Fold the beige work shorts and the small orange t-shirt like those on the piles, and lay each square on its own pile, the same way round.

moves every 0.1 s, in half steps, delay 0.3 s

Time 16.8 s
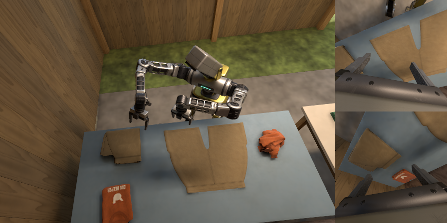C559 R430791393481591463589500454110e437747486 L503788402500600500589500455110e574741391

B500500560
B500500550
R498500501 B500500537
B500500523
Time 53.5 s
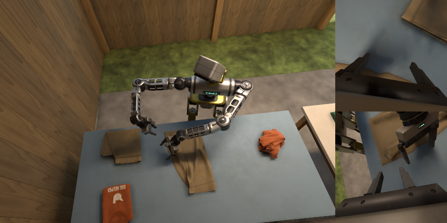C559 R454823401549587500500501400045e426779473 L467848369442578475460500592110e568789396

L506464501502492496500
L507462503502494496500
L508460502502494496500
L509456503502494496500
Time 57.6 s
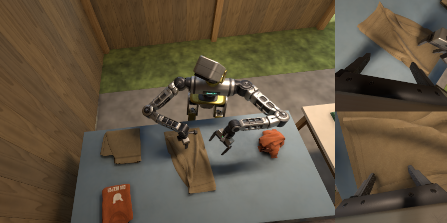C559 R504852390500600500537500407090e444801430 L556817365458586472443500582110e650773393

R500506500
R500506500
R500506500
R500508500
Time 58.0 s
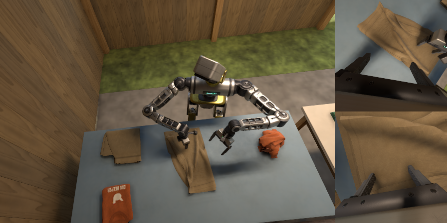C559 R504853390500600500537500407090e444802430 L556817365458586472443500582110e650773393

R500508500
R501506502
R501508502
R500510500
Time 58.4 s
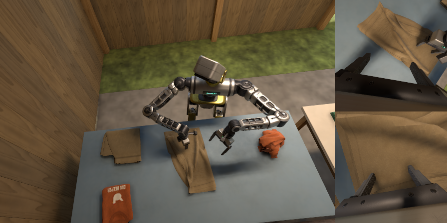C559 R504855390500600500537500407090e444803430 L556817365458586472443500582110e650773393

R500500500
hold
hold
hold
hold
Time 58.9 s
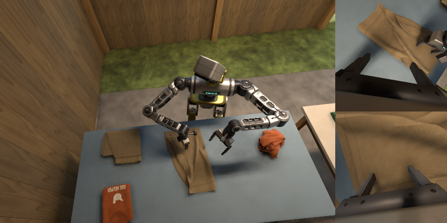C559 R504855390500600500537500407090e444803430 L556816365458586471443500582110e650773393

hold
R497500499
R494498499
R491498497500502500500
R488498496
R487498494
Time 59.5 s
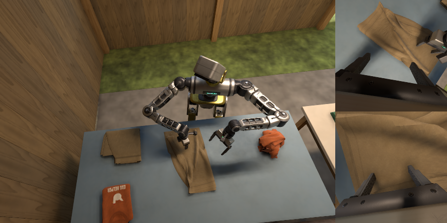C559 R503855390500600500538500407090e444803430 L556817365458586472443500582110e650774393

R486500493
R484500494
R481500493
R480500492
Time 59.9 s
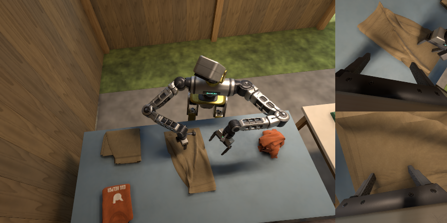C559 R501854389500600500537500407090e443802431 L556816365458586472443500582110e650773393

R480500492
R477500491
R476500489
R473500489
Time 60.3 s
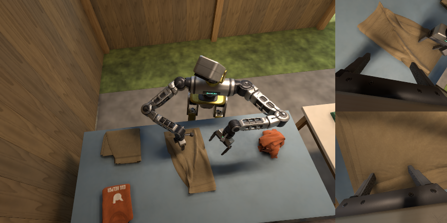C559 R497854387500600500537500407090e441801433 L556816365458586472443500582110e650773393

R471500488
R470500486
R472500487
R481500493
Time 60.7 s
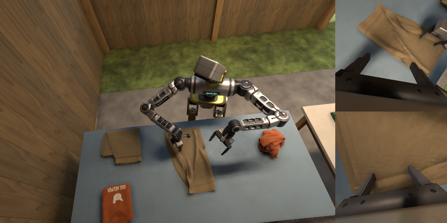C559 R491854385500600500537500407090e439800435 L556817365458586472443500582110e650773393

hold
hold
hold
hold
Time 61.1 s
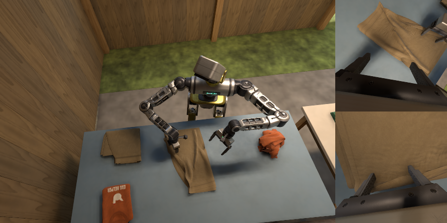C559 R486854383500600500537500407090e438799437 L556817365458586472443500582110e650774393

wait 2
R492500496
R486500493
R480500492
R480500492
R480498492500498500500
R478498493
